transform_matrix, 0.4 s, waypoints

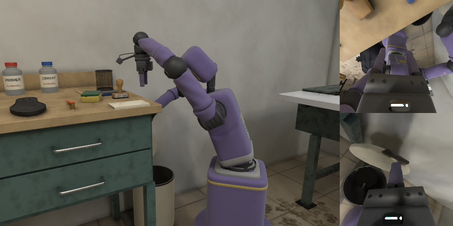R 567 -187 625, 60 -48 -64, -8 -83 55, 0. L 412 123 914, -1 -5 -100, 15 -99 5, 47. Camera 7 1115 1044, 27 -93 -24, -96 -28 0
right matrix: 0.796 -0.080 0.600 0.567 0.279 -0.831 -0.481 -0.187 0.537 0.550 -0.639 0.625; gripper: 0.000
left matrix: 0.989 0.149 -0.013 0.412 0.149 -0.988 -0.051 0.123 -0.020 0.048 -0.999 0.914; gripper: 0.047

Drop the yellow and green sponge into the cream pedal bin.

right matrix: 0.797 -0.079 0.599 0.545 0.280 -0.831 -0.481 -0.170 0.536 0.551 -0.640 0.652; gripper: 0.063
left matrix: 0.914 0.390 0.109 0.429 0.401 -0.908 -0.116 0.141 0.054 0.150 -0.987 0.927
